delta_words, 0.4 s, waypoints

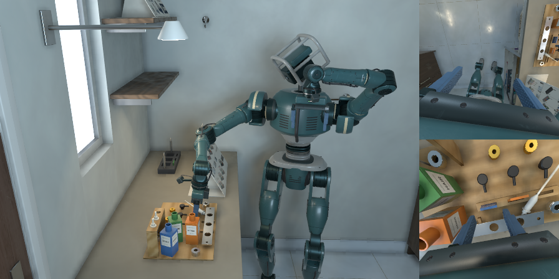R -69 797 1314, -13 99 1, 6 -1 100, 58. L 386 422 1327, 0 100 0, -94 0 33, 110. Base. Camera 1683, 0 34 94, 100 1 0

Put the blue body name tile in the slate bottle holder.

R left 11 up 1 tipnear 1 tipright 8 B500500500
